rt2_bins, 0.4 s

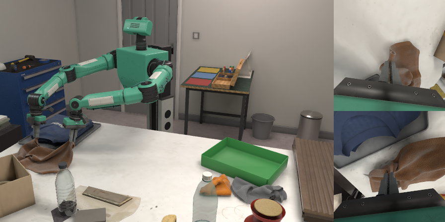R 808 -45 914, 15 7 -99, -27 96 2, 3. L 716 209 946, 20 -7 -98, 97 -10 21, 5. Base. Camera 1413 1634 1687, -66 -67 -35, -72 70 2

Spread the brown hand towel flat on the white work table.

0 128 128 131 128 128 126 253 128 129 131 128 128 128 239 128 128 128
